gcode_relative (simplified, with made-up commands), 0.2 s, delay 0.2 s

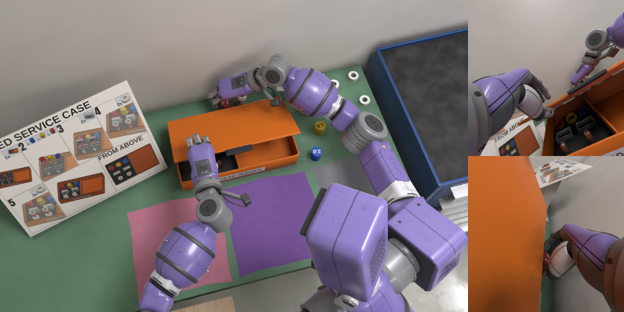R 726 -137 34, 23 9 -97, 54 81 21, 46, tips 15 16 125, 24 77 126, 6 77 125, -10 40 66. L 594 39 162, 57 -27 -78, -70 33 -63, 21, tips 15 -29 125, 21 -65 126, 4 -65 125, -12 -65 121. Base. Camera 114 297 1300, 33 -25 -91, -64 -77 -3

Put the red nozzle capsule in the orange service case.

T1 G91 G1 X0.0 Y0.0 Z0.0 A0.0 B0.0 C0.0 S30.4
T1 M100 (thumb) 0.1 3.2 0.1
T1 M100 (index) 0.0 -4.4 0.0
T1 M100 (middle) 0.0 -3.6 0.0
T2 G91 G1 X0.0 Y0.0 Z0.0 A0.0 B0.0 C0.0 S19.6
